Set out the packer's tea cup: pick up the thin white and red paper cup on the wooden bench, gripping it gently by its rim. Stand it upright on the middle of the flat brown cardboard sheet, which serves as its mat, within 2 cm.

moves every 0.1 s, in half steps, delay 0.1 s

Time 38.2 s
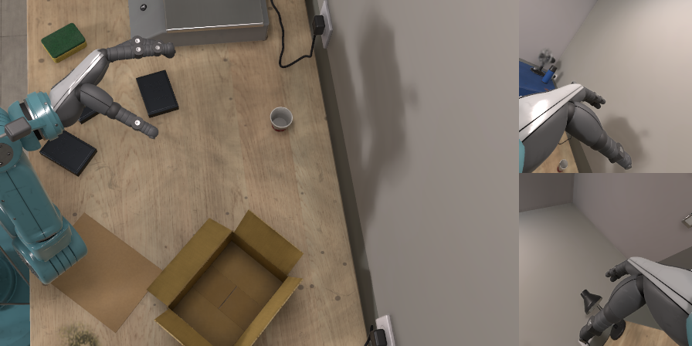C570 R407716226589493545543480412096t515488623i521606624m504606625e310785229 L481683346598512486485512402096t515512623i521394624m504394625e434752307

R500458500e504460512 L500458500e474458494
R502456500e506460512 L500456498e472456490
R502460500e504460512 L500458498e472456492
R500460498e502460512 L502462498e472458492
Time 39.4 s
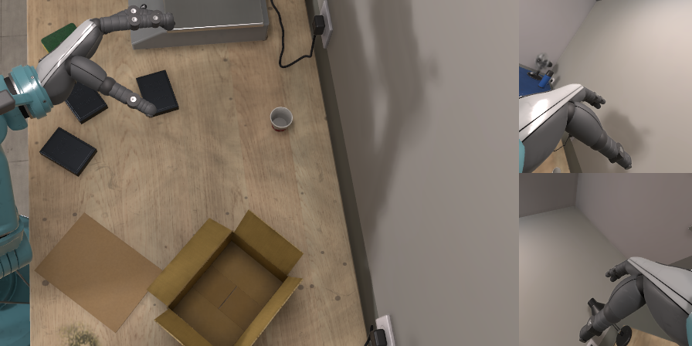C570 R407699225589493545543480412096t515488623i521606624m504606625e311767236 L481666345598512486485512402096t515512623i521394624m504394625e418732302

L506512508500502502500t500499500i500501500m500502500e516510512
L516528514502504506500t500493501i500507501m500507500e534524530
L528548524504506512500t500489501i500512501m500512500e549540555
L536564533506508516500t500485501i500514501m500512500e557552575
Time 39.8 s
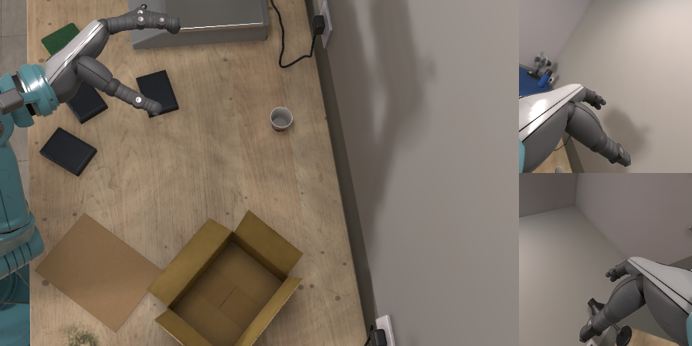C570 R407699225589493545543480412096t515488623i521606624m504606625e312767236 L484670347598515485483512402093t515507624i521400625m504399625e421734305

L539576541506510518500t500487500i500512500m500512500e555560593
L543582541506510520500t500495500i500502500m500502500e546564605
L543584541506510520500t500484500i500510500m500506500e534564615
L541586543506510520500t500498500i500502500m500504500e518560614
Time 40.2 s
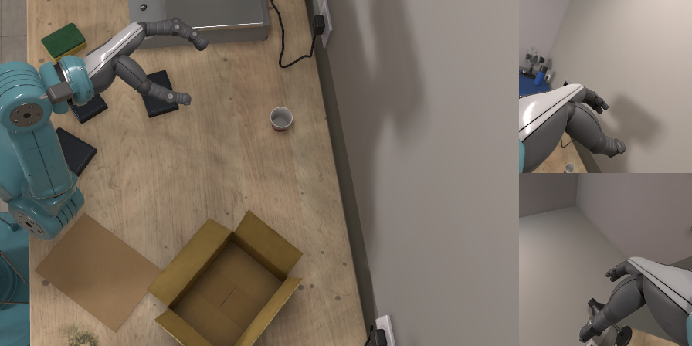C570 R407699226589493545543480412096t515488623i521606624m504606625e311766236 L492687355594528479475513404069t515494624i521411626m504410625e432747324

L539586543506510520500t500490500i500505500e502554606
L539586541506510520500t500505500i500498500e489548590
L541586541506510520500e477540566
L539586541506510518500e469534548
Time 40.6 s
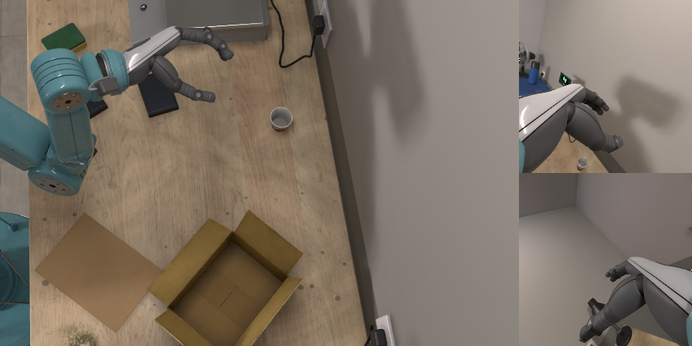C570 R407699226589493545543480412096t515488623i521606624m504606625e311767236 L501706364587543474466513407058t515488625i521416626m504414625e433759346

L537588541506510518500
L537590541506510518500
L537590541506510518500
L535590541506508518500
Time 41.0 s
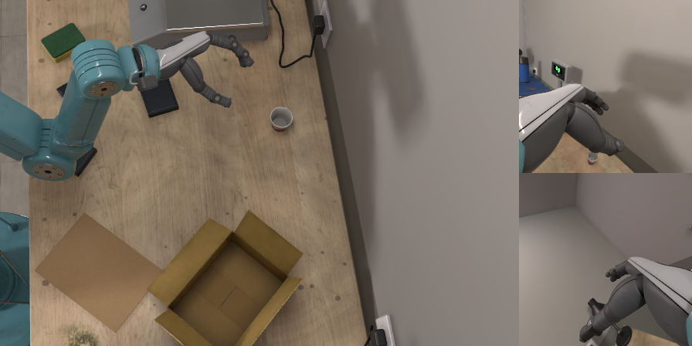C570 R407699226589493545543480412096t515488623i521606624m504606625e311767236 L509726372578555470457512411063t515492625i521415626m504414625e426766356

L535588541506508518500e479516540
L533590540506508516500
L533592540506508516500
L533592538506508516500
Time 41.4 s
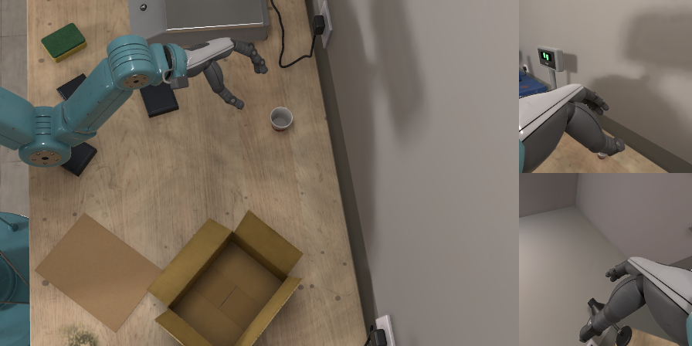C570 R407699226589493545543480412096t515488623i521606624m504606625e311767236 L516746381568566467450509414063t515492625i521415626m504414625e421769363

L531590538506508516500
L531592538506508516500
L529594538504508516500
L529592536504508516500
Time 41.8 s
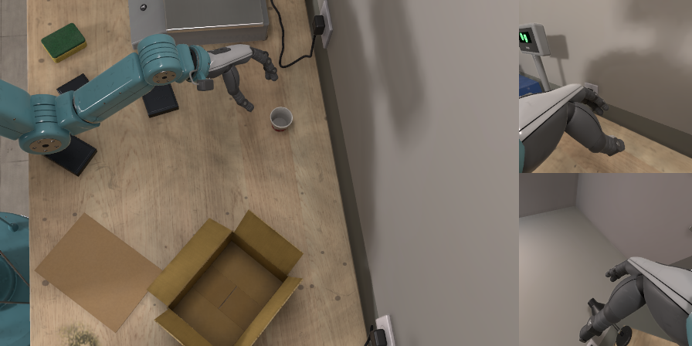C570 R407699226589493545543480412096t515488623i521606624m504606625e311767236 L522766389557575466443506418063t515492625i521415626m504414625e420770370

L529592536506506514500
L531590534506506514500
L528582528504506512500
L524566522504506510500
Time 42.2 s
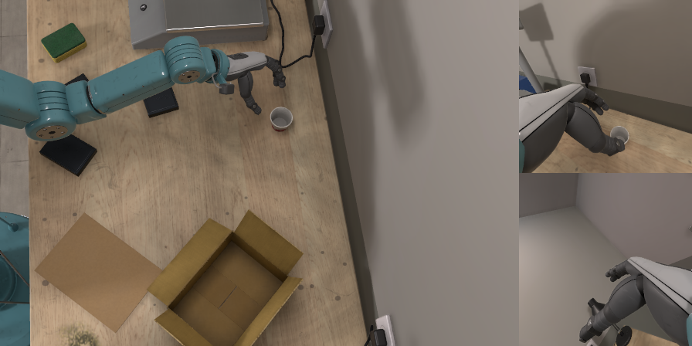C570 R407699226589493545543480412096t515488623i521606624m504606625e311767236 L528786396547581465439502421063t515492625i521415626m504414625e422768376

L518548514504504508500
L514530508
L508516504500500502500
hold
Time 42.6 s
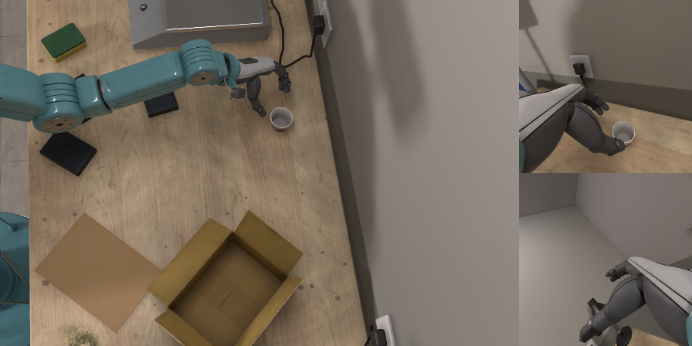C570 R407699226589493545543480412096t515488623i521606624m504606625e311767236 L532796399542584466437500423063t515492625i521415626m504414625e425765379

hold
hold
L506494490
L516490478
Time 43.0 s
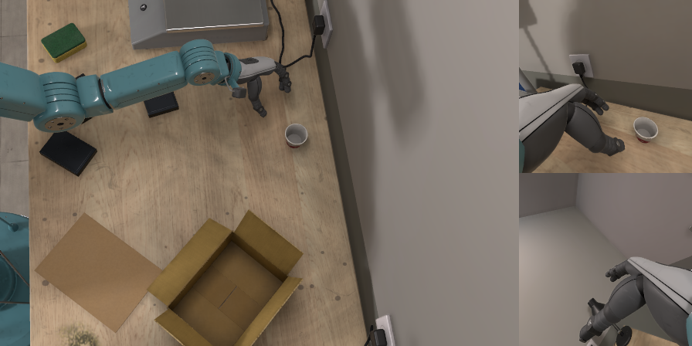C570 R407699226589493545543480412096t515488623i521606624m504606625e311767236 L532796399542584466437500423063t515492625i521415626m504414625e426765379

L529496462
L539510453
L539530457
L534544467
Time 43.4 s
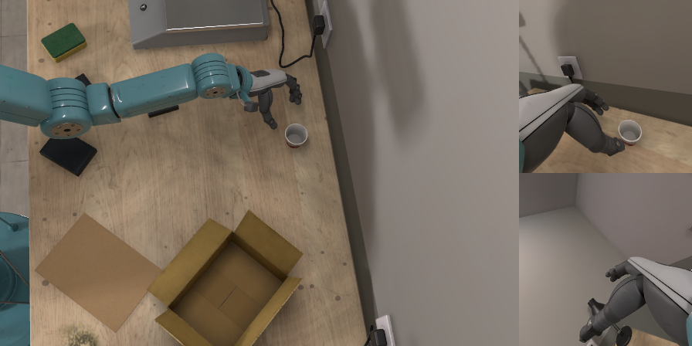C570 R407699226589493545543480412096t515488623i521606624m504606625e311767236 L539796391542584466437500423063t515492625i521415626m504414625e430763375

L526546476
L520540482
L514530488
L510520492
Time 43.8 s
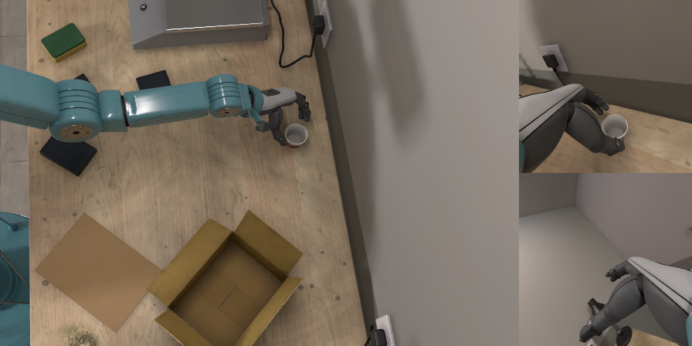C570 R407699226589493545543480412096t515488623i521606624m504606625e311767236 L544806386542584466437500423063t515492625i521415626m504414625e436759372

L504510496
hold
hold
Lt500496500i500503500m500505500
hold
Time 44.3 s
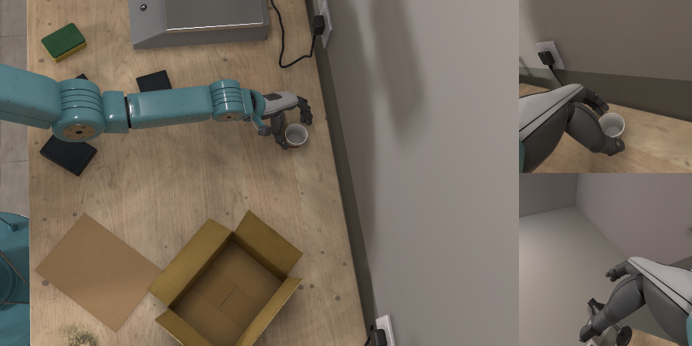C570 R407699226589493545543480412096t515488623i521606624m504606625e311767236 L545807385542584466437500423063t515492625i521415626m504414625e438757372

Lt500496500i500504500m500505500
Lt500496500i500504500m500505500
Lt500496500i500504500m500505500
Li500505500m500505500
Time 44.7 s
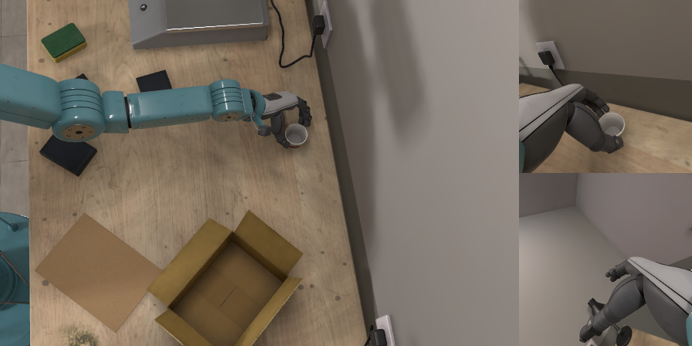C570 R407699226589493545543480412096t515488623i521606624m504606625e311767236 L545807385542584466437500423052t515487625i521420626m504421625e438757372

Lt500496500i500505500m500505500
Lt500496500i500506500m500505500
Lt500496500i500506500m500505500
Lt500501500i500501500m500505500
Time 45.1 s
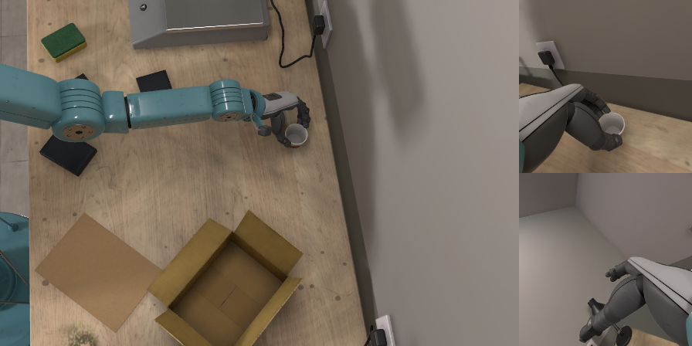C570 R407699226589493545543480412096t515488623i521606624m504606625e311767236 L545807385542584466437500423043t515484625i521425626m504427625e438757372

Lt500498499i500503499m500500499
hold
L500494500m500499500
L500484500
L496474504
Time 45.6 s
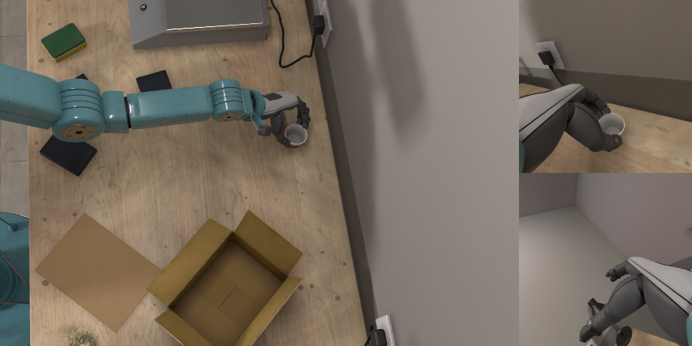C570 R407699226589493545543480412096t515488623i521606624m504606625e311767236 L545807385542584466437500423042t515484624i521426625m504428625e438757372

L490466508
L488466512
L488474512
L490486508
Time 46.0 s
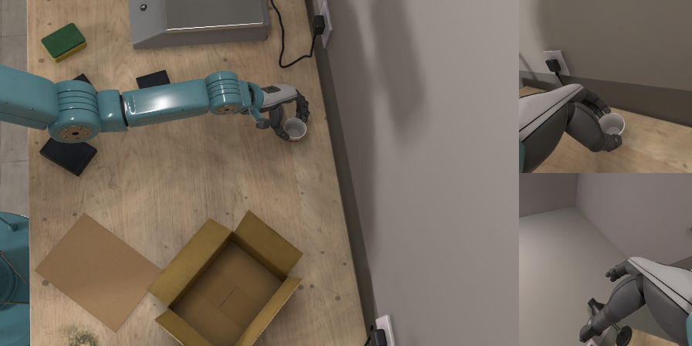C570 R407699226589493545543480412096t515488623i521606624m504606625e311767236 L543801387542584466437500423042t515484624i521426625m504428625e435759372

hold
hold
hold
L488496490500502500500
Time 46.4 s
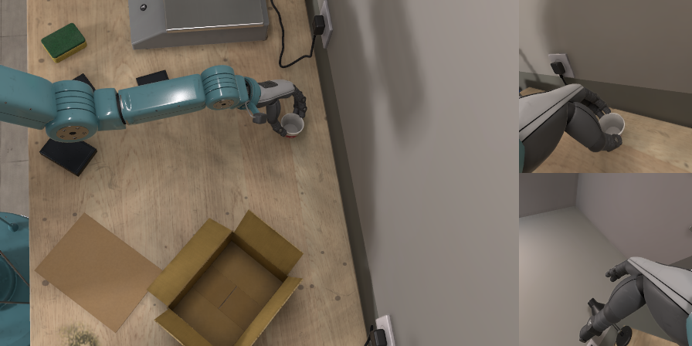C570 R407699226589493545543480412096t515488623i521606624m504606625e311767236 L542799388542584466437500423042t515484624i521426625m504428625e434760373

L470492480500506500500e470524502
L449490465500508500500e448538497
R500500500 L433490453500510500500
L421494443500512500500
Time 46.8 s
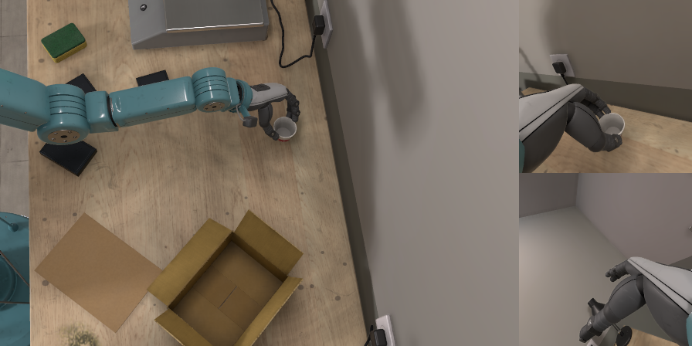C570 R407699226589493545543480412096t515488623i521606624m504606625e311766236 L538798385541584465435500424042t515484624i521427625m504428625e428765372

L415498439500514500500
L413500437500516500500e418536501
L413500435500516500500e418526531
L413502435500514502500e421516553
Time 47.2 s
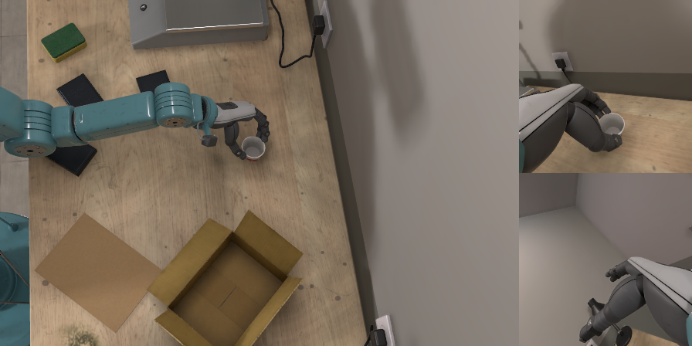C570 R407699226589493545543480412096t515488623i521606624m504606625e312767236 L518796371537584461427501431042t515484624i521427625m504428625e411774370

L413502435500514502500e429506563
L413502433498514502500e437500565
L413502431498516500500e441496555
L413502433498516500500e447492547
